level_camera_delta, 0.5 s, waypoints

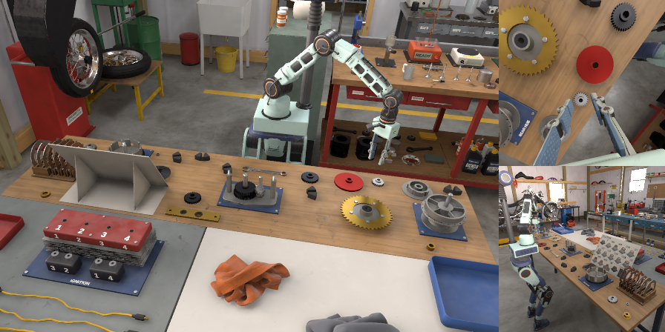R 587 954 1437, -2 100 1, -60 -1 80, 42. Base. Camera 1111, 2 58 82, 100 -3 0

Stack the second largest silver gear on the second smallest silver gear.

R540571510500500499500 B500500500
